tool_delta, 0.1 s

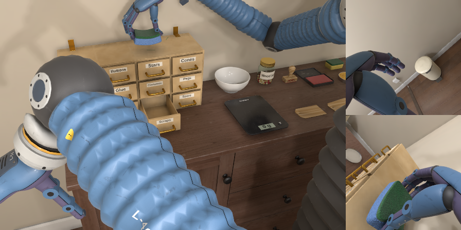R -94 447 1070, -9 98 15, -96 -5 -28, 85, tips 15 -10 141, 23 91 142, 6 90 142, -10 85 138. L -206 403 274, 0 100 0, 95 0 30, 116, tips 15 27 139, 23 -111 142, 6 -111 142, -10 -112 137. Camera 753, 0 60 80, 100 0 0

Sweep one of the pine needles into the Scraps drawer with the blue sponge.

R495500500499500497496t500503500i500498500m500499500r500499500 L500499500500500500500
